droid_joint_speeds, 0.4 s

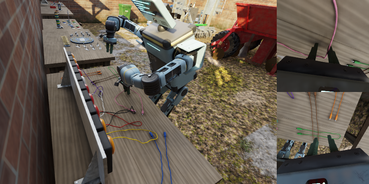R joints 150 73 -114 130 -79 88 -149, 380 -324 226, 8 2 -100, 41 -91 2, 32. L joints 101 18 -98 106 -94 80 -83, 360 18 21, -21 -4 -98, 17 -99 0, 32. Torso joints 425. Base. Camera 785 871 686, -43 -70 -57, -88 47 9

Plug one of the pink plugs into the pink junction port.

[0.01, 0.00, 0.01, 0.00, 0.01, 0.01, 0.00, 0.71, 0.21, 0.17, 0.07, 0.18, 0.20, 0.11, 0.25, 0.71, -0.003, 0.000, 0.000, 0.000]
